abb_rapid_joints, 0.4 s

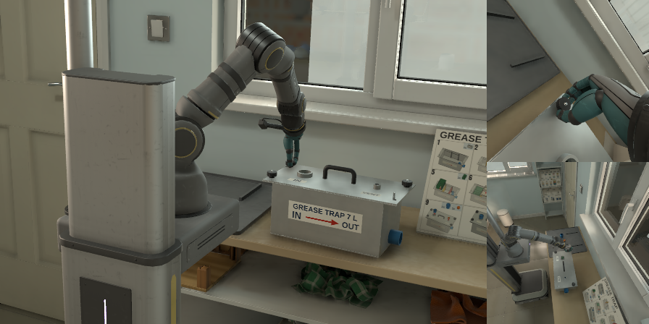R joints 52 39 45 103 -31 16 -4, 554 -80 166, -1 0 -100, 99 17 -1, 20, tips 11 24 104, 17 57 105, 4 56 104. Torso joints 575. Base. Camera -1167 -705 692, 88 39 -28, 42 -91 3
MoveAbsJ [52.0,39.1,44.8,103.3,-30.9,16.0,-4.3], vmax, fine, tool0;
g_MoveTo 20.1;
Set_thumb [11.4,23.8,103.7];
Set_index [17.4,57.0,105.0];
Set_middle [3.6,55.9,104.1];
Set_torso [574.7];
Set_base [0.0,0.0,0.0];

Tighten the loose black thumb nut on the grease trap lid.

MoveAbsJ [1.7,28.5,-4.2,106.2,-49.9,17.8,71.0], vmax, fine, tool0;
g_MoveTo 4.7;
Set_thumb [14.5,37.2,99.9];
Set_index [17.7,46.0,101.9];
Set_middle [3.7,51.1,103.1];
